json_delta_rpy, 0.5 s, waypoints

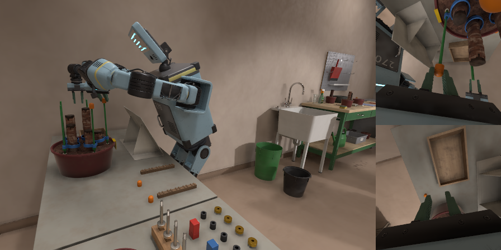R 552 -364 1071, 0 0 -100, -100 1 0, 34. L 442 -7 1135, -36 -61 -71, 86 -51 1, 21. Base. Camera 607 1177 1301, -49 -83 -25, -87 50 4

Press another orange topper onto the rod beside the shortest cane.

{"right": {"position": {"x": -0.1, "y": -0.3, "z": 0.0}}, "left": {"position": {"x": 0.1, "y": 0.0, "z": -6.9}, "grip": 0.00}, "base": {"forward": -0.1, "left": 0.0, "turn_left": 0.0}}
